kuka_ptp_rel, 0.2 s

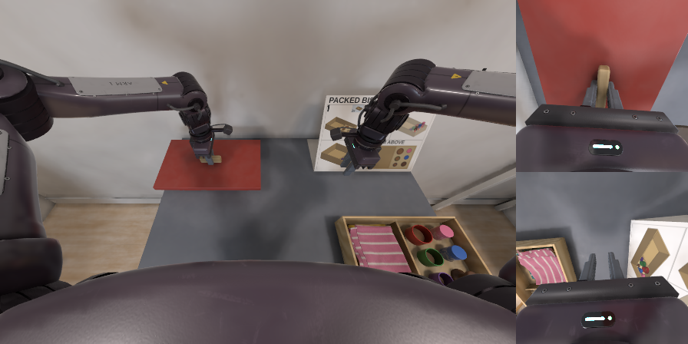R joints 125 55 -131 111 -73 14 51, 450 -288 162, 0 0 -100, 100 0 0, 22. L joints 105 31 -121 87 -67 14 56, 538 181 98, 0 0 -100, -100 0 0, 18. Torso joints 725. Base. Head 0 56. Camera 128 -1 624, 55 0 -83, 0 -100 0

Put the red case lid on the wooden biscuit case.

L: PTP_REL {A1 3.26, A2 0.45, A3 -0.25, A4 1.80, A5 -1.30, A6 1.98, A7 0.80}
L: GRIP(0.1)
